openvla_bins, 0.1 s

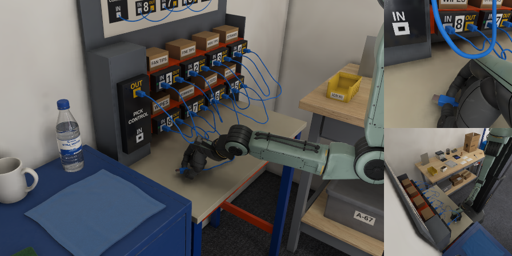R -25 144 1182, -52 78 35, -15 -49 86, 2, tips 22 40 128, 24 70 131, 8 52 82, -14 48 73. Base. Camera 714, 2 -88 -48

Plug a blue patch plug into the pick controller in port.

123 129 124 128 139 136 0 128 128 128 128 128 128 128 128 127 128 128 128 128 128 128
